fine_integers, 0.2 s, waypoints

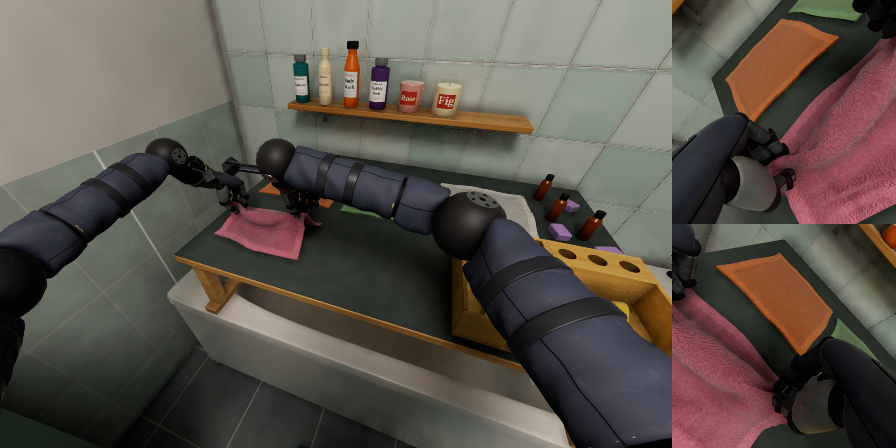R 652 68 84, 2 -1 -100, 98 -18 2, 0, tips 16 46 121, 20 62 126, 5 59 125, -12 54 122, -28 55 109. L 720 242 51, 1 0 -100, -82 57 -1, 0, tips 17 -46 120, 21 -63 125, 4 -60 124, -12 -56 122, -27 -58 109. Base. Head -3 39. Camera 136 -4 464, 78 -4 -63, -5 -100 0
65195,6784,8356,24023,19994,157,0,1616,4624,12131,1961,6209,12598,462,5899,12520,-1248,5373,12191,-2780,5544,10941,72047,24187,5115,-14468,27806,-51,8,1657,-4644,12044,2066,-6273,12512,418,-6033,12429,-1246,-5648,12183,-2720,-5796,10921,0,0,0,-508,6790

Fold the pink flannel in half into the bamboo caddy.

65111,6703,10034,24029,19983,157,0,1921,6743,10996,1960,4166,11795,455,5090,12151,-1248,5363,12190,-2751,5609,10941,71847,24126,6889,-14604,27773,136,0,1910,-6554,11039,2052,-4518,11889,456,-5332,12135,-1247,-5715,12180,-2715,-5791,10922,-4,0,-2,-493,6790
